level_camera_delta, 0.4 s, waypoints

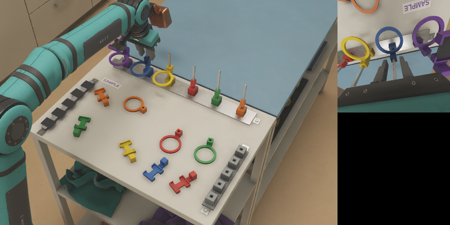R -81 987 1155, 14 96 22, -85 0 52, 32. Camera 1089, -1 74 67, 100 1 0

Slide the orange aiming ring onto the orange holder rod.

R479472468500528501500
